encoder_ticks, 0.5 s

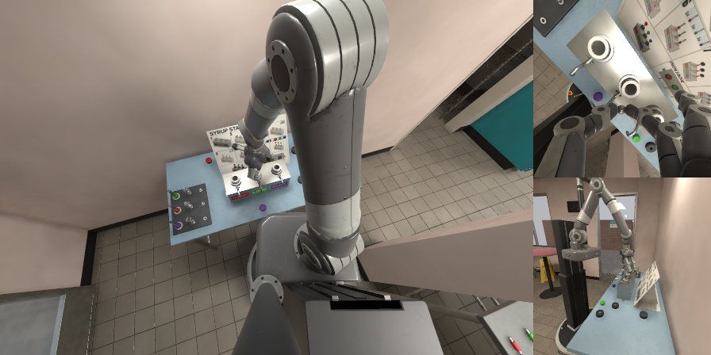R joints -34 21 -5 131 -4 33 41, 406 196 223, 0 0 -100, 91 -41 0, 10, tips 0 -19 175, 30 95 176, 0 15 177, -30 95 176. Torso joints 883. Base. Head 0 63. Camera 3 156 944, 45 0 -89, -1 -100 0
1664,2289,1993,3534,1999,2420,2518,10,0,-19,175,30,95,176,0,15,177,-30,95,176,883,0,0,2048,2043,2767

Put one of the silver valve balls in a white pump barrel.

1830,2340,1991,3505,2019,2396,2339,0,0,-12,173,30,95,177,0,6,173,-30,95,176,883,0,0,2048,2043,2767
